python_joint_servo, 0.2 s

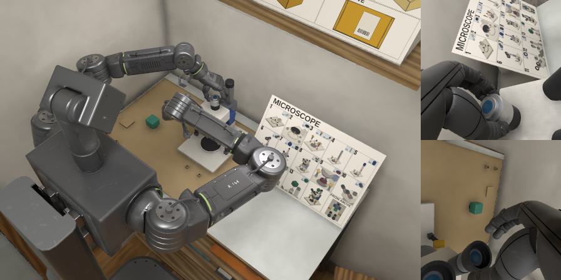R joints 78 16 -81 116 55 -69 -36, 445 103 278, 73 4 -68, -39 85 -36, 53, tips 12 7 105, 20 72 106, 5 72 105, -9 34 55, -18 33 50. L joints 75 36 -73 86 85 -60 -14, 590 82 250, 3 -1 -100, -51 86 -3, 29, tips 13 -19 104, 20 -60 105, 4 -60 105, -8 -36 47, -18 -35 43. Torso joints 773. Base. Camera -182 -554 1278, 47 40 -78, 64 -76 0
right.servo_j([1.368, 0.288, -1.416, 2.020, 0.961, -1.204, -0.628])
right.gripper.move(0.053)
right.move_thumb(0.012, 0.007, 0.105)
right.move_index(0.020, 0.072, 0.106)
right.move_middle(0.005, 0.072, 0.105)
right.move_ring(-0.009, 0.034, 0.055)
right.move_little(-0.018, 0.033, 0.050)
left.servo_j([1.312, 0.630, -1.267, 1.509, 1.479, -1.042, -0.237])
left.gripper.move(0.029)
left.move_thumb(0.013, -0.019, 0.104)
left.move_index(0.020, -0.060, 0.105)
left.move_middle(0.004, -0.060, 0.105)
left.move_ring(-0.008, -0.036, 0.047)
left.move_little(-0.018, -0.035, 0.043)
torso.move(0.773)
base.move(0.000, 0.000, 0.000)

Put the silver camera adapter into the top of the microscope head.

right.move_thumb(0.012, 0.006, 0.104)
left.servo_j([1.313, 0.629, -1.267, 1.508, 1.480, -1.044, -0.238])
left.gripper.move(0.027)
left.move_thumb(0.013, -0.018, 0.104)
left.move_ring(-0.009, -0.035, 0.047)
